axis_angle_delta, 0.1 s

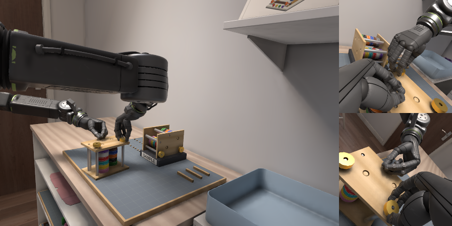R 554 16 138, 0 0 -100, -6 100 0, 15, tips 8 27 103, 20 54 106, 3 54 105, -10 48 102, -23 49 92. L 499 83 139, -33 -83 -46, -93 38 -1, 0, tips 14 -36 104, 20 -44 105, 6 -40 103, -9 -35 51, -18 -34 46. Base. Camera 52 -617 401, 75 63 -20, 65 -76 6

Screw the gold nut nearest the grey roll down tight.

right position: 0.1 0.1 -0.1; rotation: 0.00 0.01 -1.00 6.6; gripper: 0.0; thumb: 1.5 3.9 -2.5; index: -0.3 -2.6 -1.3; middle: 0.1 -1.4 -0.6; ring: 0.0 0.0 0.0; little: 0.0 0.0 0.0
left position: -0.2 0.0 -1.1; rotation: 0.78 0.56 -0.26 0.6; thumb: 0.0 -0.3 -0.2; index: 0.0 0.1 0.0; middle: -0.1 0.1 0.1; ring: 0.0 0.0 0.0; little: 0.0 0.0 0.0
base: 0.0 0.0 0.0
